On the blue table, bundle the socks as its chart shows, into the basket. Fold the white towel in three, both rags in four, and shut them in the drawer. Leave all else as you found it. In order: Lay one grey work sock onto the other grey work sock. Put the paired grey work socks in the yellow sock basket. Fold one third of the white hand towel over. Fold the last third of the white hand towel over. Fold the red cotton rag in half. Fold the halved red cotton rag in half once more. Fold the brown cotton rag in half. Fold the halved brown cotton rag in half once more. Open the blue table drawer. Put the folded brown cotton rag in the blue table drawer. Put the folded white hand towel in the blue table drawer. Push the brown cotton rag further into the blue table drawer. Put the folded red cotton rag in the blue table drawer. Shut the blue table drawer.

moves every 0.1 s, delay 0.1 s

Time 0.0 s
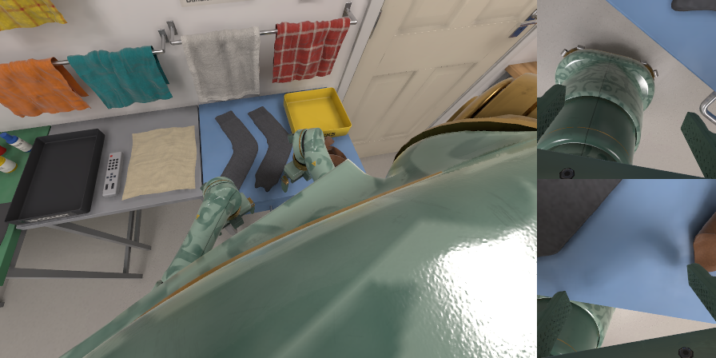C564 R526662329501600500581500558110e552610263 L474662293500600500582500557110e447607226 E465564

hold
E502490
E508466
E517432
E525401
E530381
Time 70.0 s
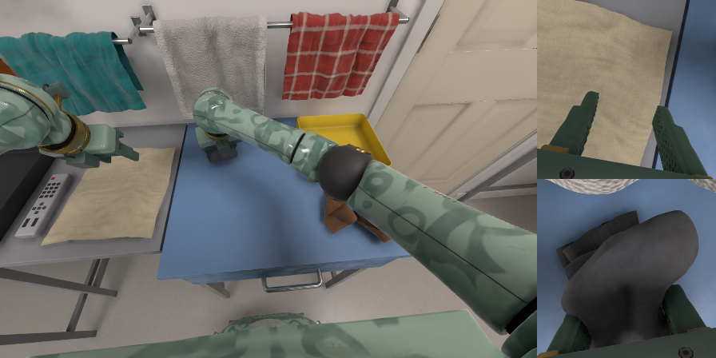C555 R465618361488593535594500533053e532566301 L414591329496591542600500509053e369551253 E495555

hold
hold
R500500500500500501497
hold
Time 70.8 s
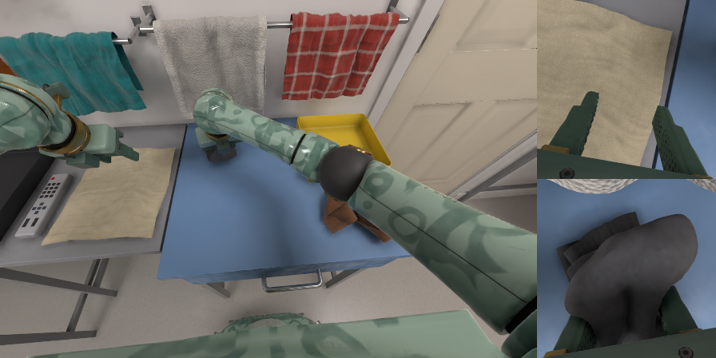C555 R465618361488593536594500533043e532567301 L414591329496591542600500509053e369551253 E495555

R501500500500500500497
R500500500
hold
hold
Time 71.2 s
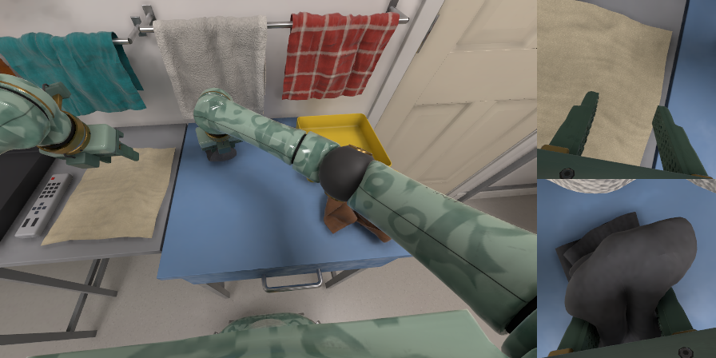C555 R465618361488593536594500533041e532567301 L414591329496591542600500509053e369551253 E495555

R500500499500500500497
hold
R500500500500500500497
hold
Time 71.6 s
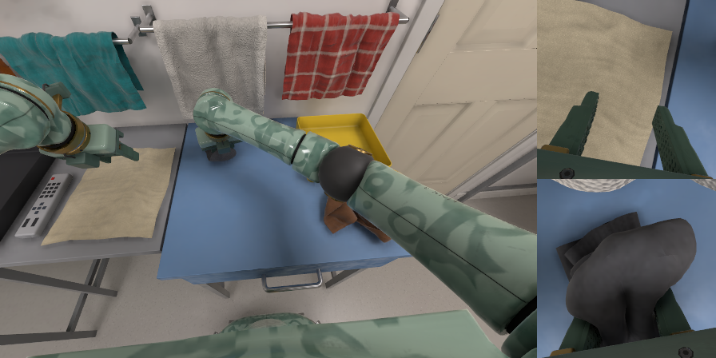C555 R465618361488593536594500533039e532567301 L414591329496591542600500509053e369551253 E495555

R501500500500500500497
hold
R500500499499500500497
hold
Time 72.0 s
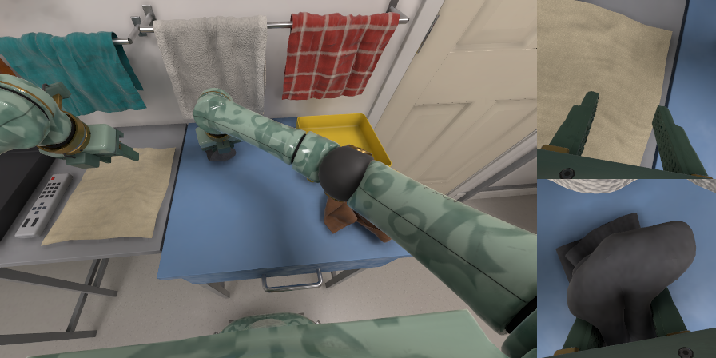C555 R465618361488593536594500533035e532567301 L414591329496591542600500509053e369551253 E495555

R500500499500500500497
R501500500
hold
R500500500500500500497
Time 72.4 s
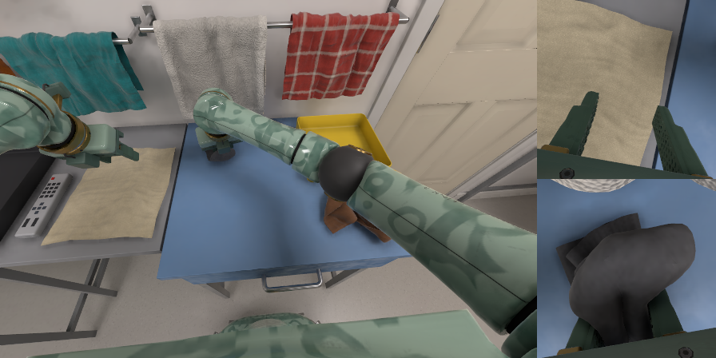C555 R465618361488593535594500533031e532567301 L414591329496591542600500509053e369551253 E495555

hold
R500500499500500500497
hold
R500500500500500500497
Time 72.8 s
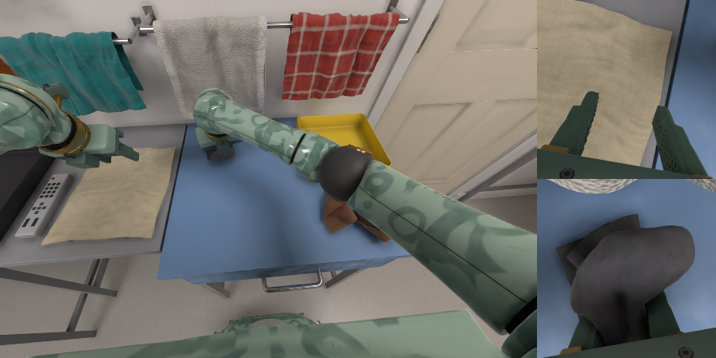C555 R465618361488593535594500533028e532567301 L414591329496591542600500509053e368551253 E495555

R500500500
R500500500500500500497
hold
R500500500500500500497
hold
R500500499500500500497
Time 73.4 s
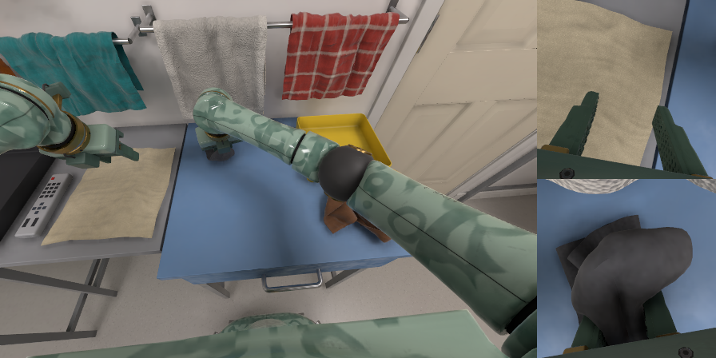C555 R465618361488593536594500533025e532567301 L414591329496591542600500509053e368551253 E495555

hold
R500500500500500500497
R500500500
R500500500500500500497
hold
R500500499500500500497
hold
R501501500500500500497
R501500499
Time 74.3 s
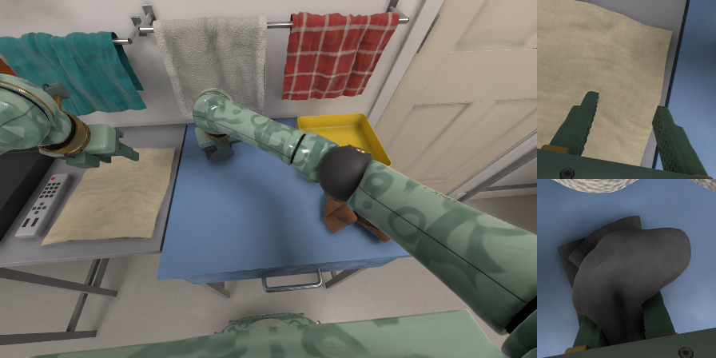C555 R465618361488593536594499533023e532567301 L414591329496591542600500509053e369551253 E495555

R501494497
R501488494e507497504
R503481492500500501497
R504475489
